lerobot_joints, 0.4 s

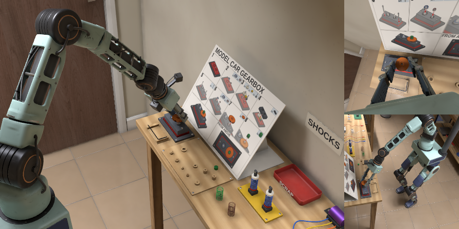R joints -28 41 -25 105 73 14 117, 657 102 78, 52 9 -85, 15 -99 -1, 44. Torso joints 362. Base. Camera -190 -873 1104, 50 60 -62, 76 -65 -1
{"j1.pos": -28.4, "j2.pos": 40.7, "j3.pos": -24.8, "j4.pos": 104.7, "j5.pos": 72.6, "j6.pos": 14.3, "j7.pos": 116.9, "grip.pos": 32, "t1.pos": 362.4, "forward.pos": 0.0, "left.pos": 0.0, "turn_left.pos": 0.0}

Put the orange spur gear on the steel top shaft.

{"j1.pos": -27.1, "j2.pos": 41.2, "j3.pos": -23.2, "j4.pos": 104.7, "j5.pos": 74.1, "j6.pos": 13.3, "j7.pos": 115.0, "grip.pos": 26, "t1.pos": 362.4, "forward.pos": -0.1, "left.pos": -0.1, "turn_left.pos": 0.0}
